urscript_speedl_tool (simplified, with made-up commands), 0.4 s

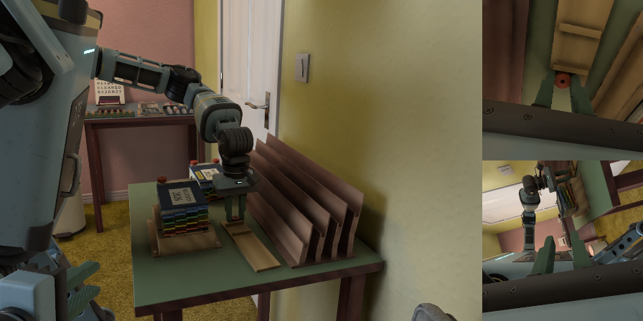R -199 310 416, 19 16 97, -3 99 -16, 24. L -8 447 881, 1 100 -1, -94 1 -34, 24. Base. Camera 470, 1 31 95, 100 -2 0

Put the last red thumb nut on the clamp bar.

right: speedl(in_tool([0.000, 0.000, 0.000, 0.00, 0.00, 0.00]), a=5)
right: rq_move(198)
left: speedl(in_tool([-0.014, 0.028, -0.129, 0.00, 0.00, 0.02]), a=5)
left: rq_move(212)
set_base([0.000, 0.000, 0.000])
